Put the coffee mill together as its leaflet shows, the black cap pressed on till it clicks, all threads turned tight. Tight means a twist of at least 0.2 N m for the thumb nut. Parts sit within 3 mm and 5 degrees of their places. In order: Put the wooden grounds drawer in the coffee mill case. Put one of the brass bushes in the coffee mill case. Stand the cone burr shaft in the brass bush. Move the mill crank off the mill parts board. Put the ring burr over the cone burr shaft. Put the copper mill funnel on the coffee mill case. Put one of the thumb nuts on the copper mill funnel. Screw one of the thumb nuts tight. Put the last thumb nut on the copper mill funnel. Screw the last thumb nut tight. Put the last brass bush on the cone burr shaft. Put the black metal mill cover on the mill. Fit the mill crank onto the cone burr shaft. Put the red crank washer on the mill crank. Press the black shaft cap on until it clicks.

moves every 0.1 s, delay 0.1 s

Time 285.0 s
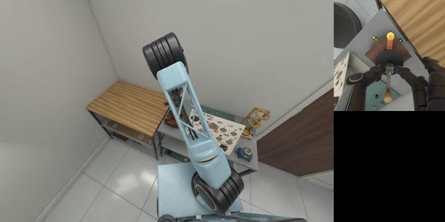C550 R520698422503600506468495594016t500480676i530595676m500520678r470595676e500541344

R500501500500531500500
R500501500499530500500
R500501500499529500500
R500502500500525500500e481513497
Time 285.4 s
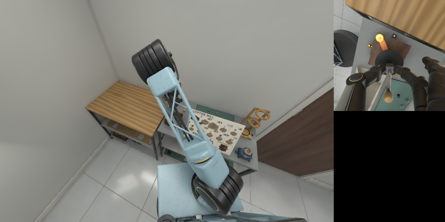C550 R520698422505600503513496599016t500480676i530595676m500520678r470595676e491546343

R500502499500519500500
R500502499500512500500
R500502500500507500500
hold
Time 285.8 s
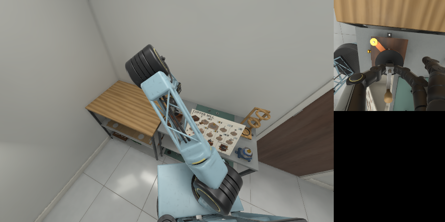C550 R519698422506600503538495592016t500480675i530595676m500520678r470595676e486549342

hold
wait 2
Rt500505498m500491497
Rt500501500m500499500
Rt500499500m500501500
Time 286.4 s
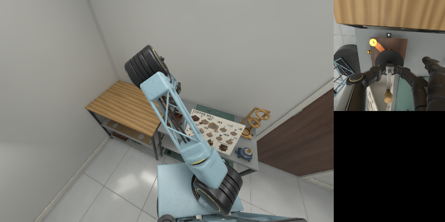C550 R519698422506600502539495592017t500480676i530595676m500520678r470595676e485550341

Rt500499500
Rt500499500
Rt500498500m500500499
Rt500494500i500502499m500504500r500502499
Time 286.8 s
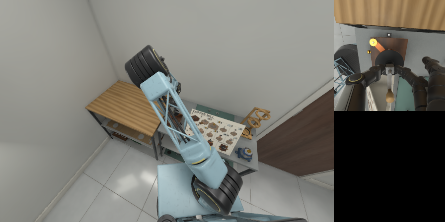C550 R519699422506600502539495592020t500478676i530595676m500522678r470595676e485550342

Rt500492500i500515492m500506500r500515492
Rt500494500i500517491r500517491
Rt500497500i500516490m500502500r500516490
Ri500515489r500515490
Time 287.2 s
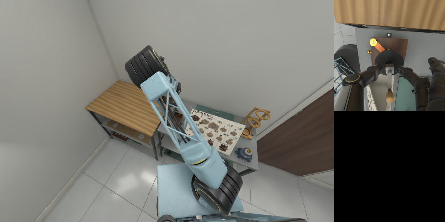C550 R519699422506600502539495592032t500471676i530609669m500527678r470609669e485550342

Ri500513490r500512490
Ri500509493r500510492
Ri500505496
Ri500503498
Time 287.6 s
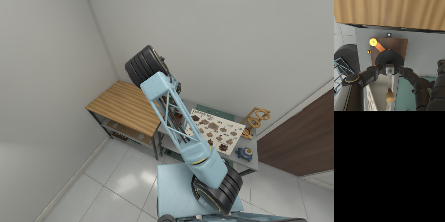C550 R519699422506600502539495592033t500471676i530622659m500527678r470623658e485550342

R501499500500498501500
R501498500501495503500
R502497500502494504500
hold
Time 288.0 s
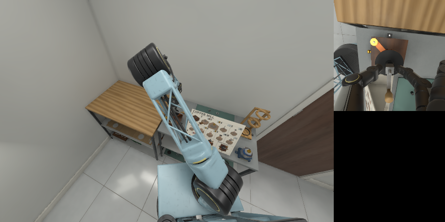C550 R520698422504600503535496594033t500471676i530625657m500527678r470624657e488548342

hold
hold
hold
Rt500504500m500496500
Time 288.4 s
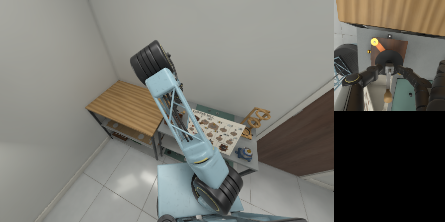C550 R520698422502600504533495594033t500471676i530625657m500527678r470624657e490547342

Rt500505500m500493500
Rt500505500m500495500
R500500500t500505500m500495500
Rt500505500m500495500
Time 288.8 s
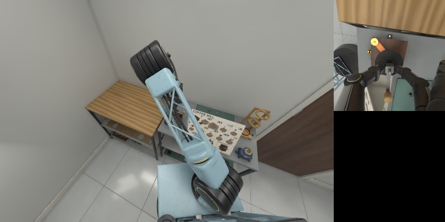C550 R520698422502600504533495594023t500476676i530625657m500522678r470624657e490547342

Rt500501500m500498500
Rt500504498i500498502m500492497r500497502
Rt500508496i500494505m500486494r500493506
Rt500511496i500491508m500483493r500492506
Ri500492507r500492506
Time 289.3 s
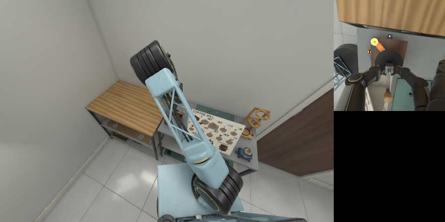C550 R520698422502600504533495594017t500478675i530623659m500519678r470621660e490547342

Ri500492506r500492506
Ri500492506m500484494r500492505
Ri500494504r500492505
Rr500492505
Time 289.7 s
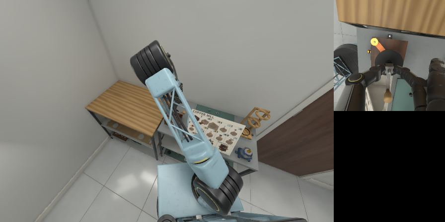C550 R520698422502600504533495594017t500479675i530610669m500519677r470612667e490547342

Rr500492505
Ri500502499r500492505
Rr500491504
hold
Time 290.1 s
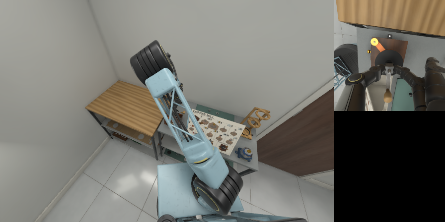C550 R520698422502600504533495594017t500479675i530604673m500519677r470602673e490547342

R500500500500503500500
R500500500500506500500
R500500500500508500500
R500500500500508500500r500499501
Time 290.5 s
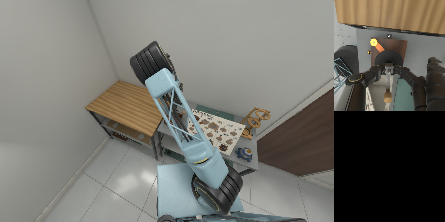C550 R520698422502600504537495593016t500479675i530607671m500519677r470595675e489547342

R500499500500506500500
R501499500500504500500
hold
R500500500500499500500
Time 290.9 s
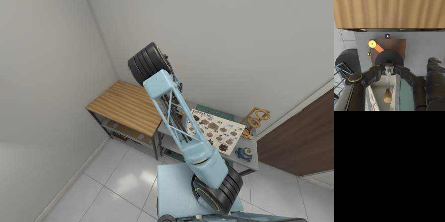C550 R520698422503600504546495589017t500479675i530607671m500519677r470595676e488548342

R500500499500497500500
R500500500500495500500
R500500500500495500500
R501500500500496500500
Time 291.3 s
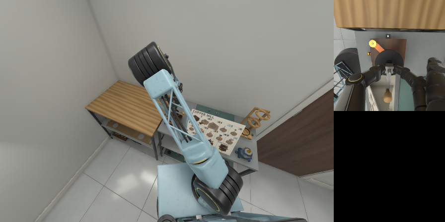C550 R520698422502600504542495590016t500479675i530607671m500519677r470594676e489548342

hold
hold
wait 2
Rt500505499i500501500m500492498
Rt500499500m500500501
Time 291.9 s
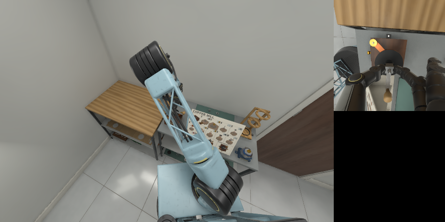C550 R520698422502600504539495592016t500479675i530607671m500519677r470594676e489547342

Rm500501500
R500500500t500499500i500500501
Rt500499500i500498501m500500499
Rt500498500i500499501m500501500
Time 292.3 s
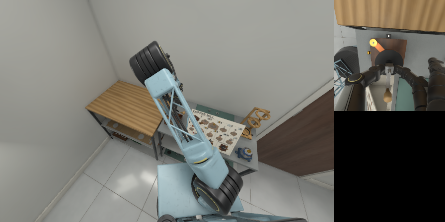C550 R520698422502600504539495592020t500477676i530608670m500521678r470594676e489547342

Rt500495500i500504497m500505500r500504498
Rt500494500i500515490m500506500r500516492
Rt500496500i500512492r500517491
Ri500517487m500502500r500516490
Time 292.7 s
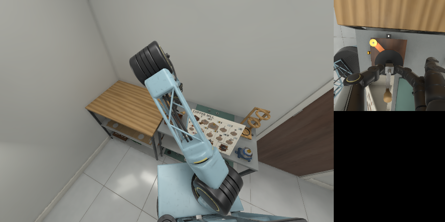C550 R520698422502600504539495592027t500473676i530605672m500524678r470600674e489547342

Ri500510492r500514490
Ri500509493r500513490
Ri500508493
Ri500505496r500505496
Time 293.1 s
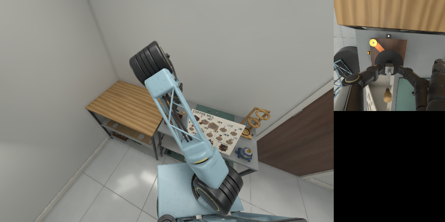C550 R520698422502600504539495592031t500472676i530619662m500526678r470620661e489547342

Ri500503497
Rt500503500m500496500r500501499
Rt500505500m500495500
hold
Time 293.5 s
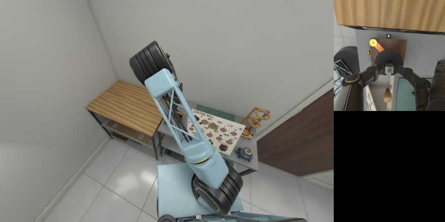C550 R520698422502600504539495592030t500472676i530622659m500526678r470624658e489547342

Rt500504500m500495500
Rt500504500m500495500
Rt500504500
Rt500502499i500503497m500496498
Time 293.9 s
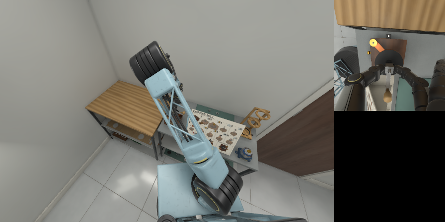C550 R520698422502600504539495592020t500477676i530621660m500520678r470623659e489547342

Rt500505498i500500499m500490496r500499501
Rt500509496i500496503m500484493r500494505
Rt500510496i500493505m500484494r500491507
Rt500511496i500494504m500484494r500491507
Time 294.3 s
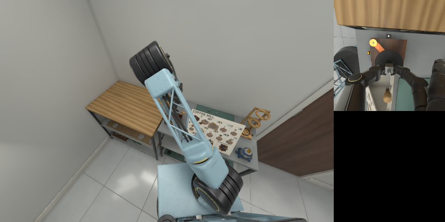C550 R520698422502600504539495592017t500478675i530617664m500519677r470621660e489547342

Ri500497502r500492506
Ri500499500r500492505
Rr500493505
Rr500494504
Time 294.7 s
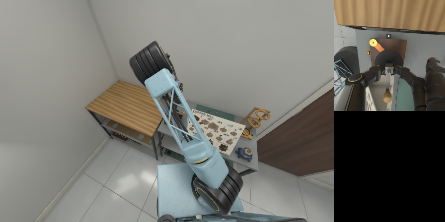C550 R520698422502600504539495592016t500478675i530606672m500518677r470610668e489547342

R499499500i500504497r500495503
R498499501499500499500r500499500
R498499501499500498500r500499500
R498499501499500498500r500498501
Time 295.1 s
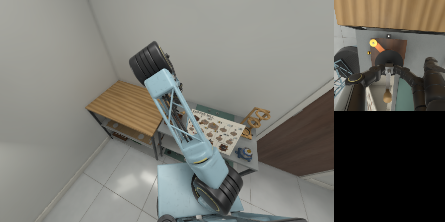C550 R519698422503600504539496592017t500478675i530602674m500518677r470604673e489548342

R498499501r500495502
R499500501500500499500
Rr500496502
Rr500495502
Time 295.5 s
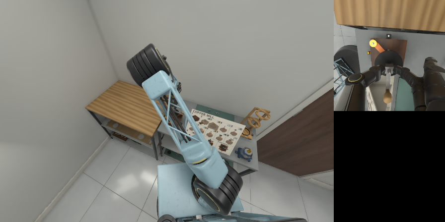C550 R519698423505600503539496592016t500478675i530602674m500518677r470600674e486549342

hold
hold
hold
Rt500510497i500506497
